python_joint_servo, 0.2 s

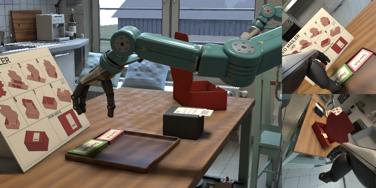R joints 94 105 -80 121 112 -61 -46, 371 -414 1025, 14 -10 -99, 57 82 0, 55, tips 15 12 125, 21 81 126, 4 82 125. L joints 60 65 -33 64 75 -66 -12, 566 570 971, 0 -1 -100, -100 0 0, 74, tips 15 -2 124, 21 -91 125, 4 -91 126. Torso joints 287. Base. Camera -14 1496 1253, 42 -88 -21, -90 -43 0
right.servo_j([1.640, 1.828, -1.390, 2.107, 1.957, -1.063, -0.803])
right.gripper.move(0.055)
right.move_thumb(0.015, 0.012, 0.125)
right.move_index(0.021, 0.081, 0.126)
right.move_middle(0.004, 0.082, 0.125)
left.servo_j([1.054, 1.139, -0.577, 1.120, 1.302, -1.149, -0.202])
left.gripper.move(0.074)
left.move_thumb(0.015, -0.002, 0.124)
left.move_index(0.021, -0.091, 0.125)
left.move_middle(0.004, -0.091, 0.126)
torso.move(0.287)
base.move(0.000, 0.000, 0.000)

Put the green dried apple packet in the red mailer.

right.servo_j([1.640, 1.830, -1.390, 2.108, 1.958, -1.063, -0.804])
right.move_index(0.021, 0.082, 0.126)
left.servo_j([1.031, 1.086, -0.582, 1.011, 1.280, -1.073, -0.261])
